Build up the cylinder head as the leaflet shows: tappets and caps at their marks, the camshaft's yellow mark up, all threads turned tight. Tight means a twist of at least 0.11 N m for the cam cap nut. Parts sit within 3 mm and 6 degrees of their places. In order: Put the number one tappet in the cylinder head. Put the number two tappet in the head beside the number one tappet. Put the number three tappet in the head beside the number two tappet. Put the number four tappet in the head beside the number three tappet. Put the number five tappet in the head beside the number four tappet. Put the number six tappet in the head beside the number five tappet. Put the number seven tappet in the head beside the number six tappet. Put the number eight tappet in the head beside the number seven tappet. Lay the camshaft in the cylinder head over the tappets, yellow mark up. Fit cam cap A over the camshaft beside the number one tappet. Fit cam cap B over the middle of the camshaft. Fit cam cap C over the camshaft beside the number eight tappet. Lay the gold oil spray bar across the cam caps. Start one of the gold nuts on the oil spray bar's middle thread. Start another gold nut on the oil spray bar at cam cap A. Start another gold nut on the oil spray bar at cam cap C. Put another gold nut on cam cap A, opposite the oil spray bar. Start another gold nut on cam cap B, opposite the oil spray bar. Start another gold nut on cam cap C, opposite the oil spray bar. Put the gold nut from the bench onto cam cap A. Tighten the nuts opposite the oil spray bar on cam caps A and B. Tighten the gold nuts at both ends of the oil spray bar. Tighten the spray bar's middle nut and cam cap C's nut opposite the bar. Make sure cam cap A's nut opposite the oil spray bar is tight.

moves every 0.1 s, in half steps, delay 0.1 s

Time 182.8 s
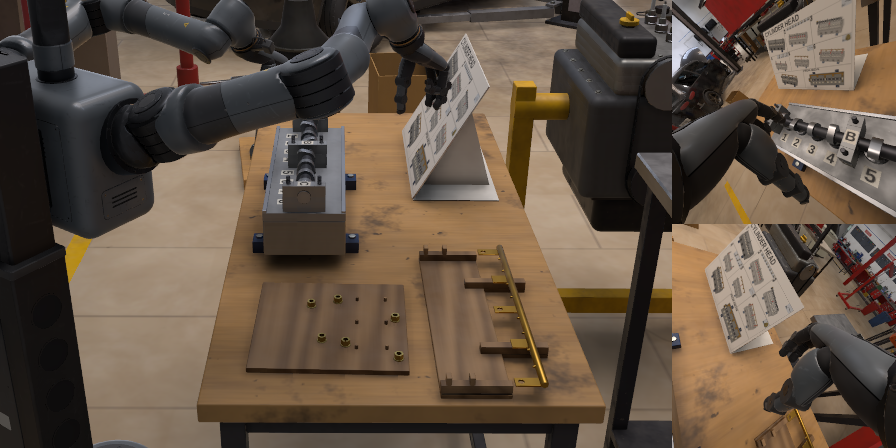C527 R546651670492600496582509557059t517506624i527580625m506582625r487540567e494609572 L467658710501600500442501419070t517513622i529395624m506457574r487460566e366616733

R548558396491522514500t500509500i499489500m500488500 L412500577e393508524
R550558396491524514500t500509500i499495500m500495500 L412500577e391508514
R550558396491526514500t500510500i500496500m500495500 L414500577e391504504
R550558396493526516500t500511500m500497500 L419500572e397502495
R550558394493524518500t500502499i500497499m500496499 L426498566
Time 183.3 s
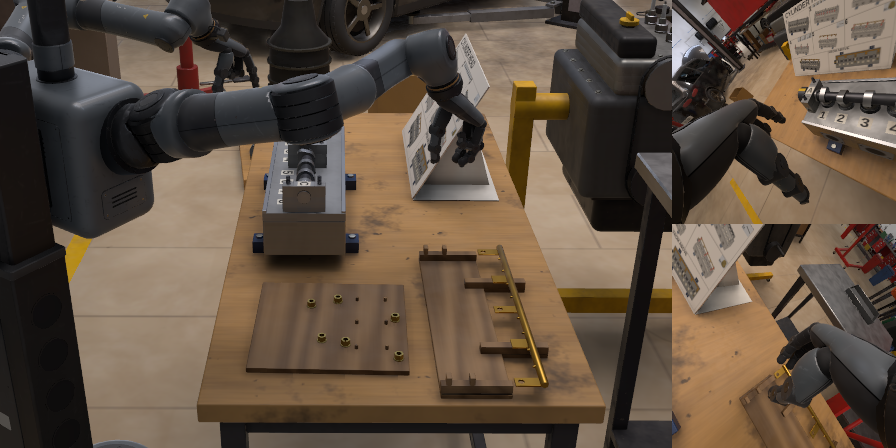C527 R558667641477597492590524536032t517520624i525568625m506569625r487540567e491614564 L443658731501600500442501419070t517513622i529395624m506457574r487460566e336618736

R550558394493524516500t501508498i500495499m500494498r500500498 L436500558
R550558394495524515500t500502500i500499500m500499500r500499500 L449500547
R550558394495524515500t501509499i500497500m500498500r500500499 L461500537
R550558396497524515500t501513497i500495499m500496499r500500497 L471500526
R548558398497520513500t500499500i500503500m500502500r500500501 L484500513
